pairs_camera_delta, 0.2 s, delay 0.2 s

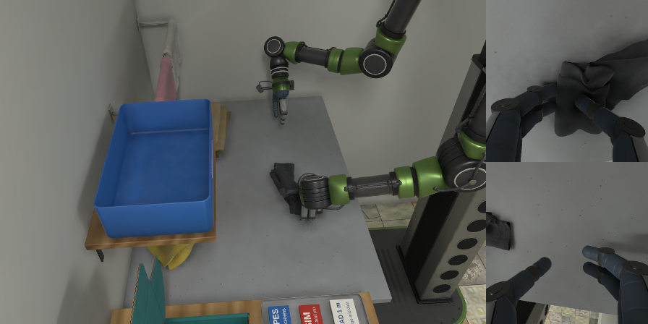R 137 -164 1489, 5 83 55, -12 -54 83, 39, tips 0 -29 145, 12 28 146, -12 28 146. L 192 144 1271, 3 56 83, 0 -83 56, 21, tips 0 19 145, 12 -19 146, -12 -19 146. Base. Camera 1001, -3 -73 -68

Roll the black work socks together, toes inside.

R: grip=+1 thumb thumb_x=+0 thumb_y=+0 thumb_z=+0 index index_x=+0 index_y=+0 index_z=+0 middle middle_x=+0 middle_y=+0 middle_z=+0 | L: position x=+1 y=-1 z=+5 rotation rx=+6.3 ry=+0.1 rz=-0.4 grip=-11 thumb thumb_x=+0 thumb_y=-5 thumb_z=+1 index index_x=+0 index_y=+6 index_z=+0 middle middle_x=+0 middle_y=+6 middle_z=+0
